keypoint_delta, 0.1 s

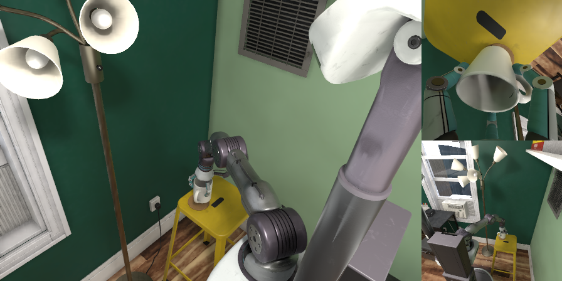R 25 907 910, -4 99 13, -59 8 -81, 72, tips 0 -45 123, 35 20 123, -36 21 123. Camera 1653, 4 59 81, 100 -6 0

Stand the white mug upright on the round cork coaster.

R490505498490502488509500511t500517498i475486492m526484492
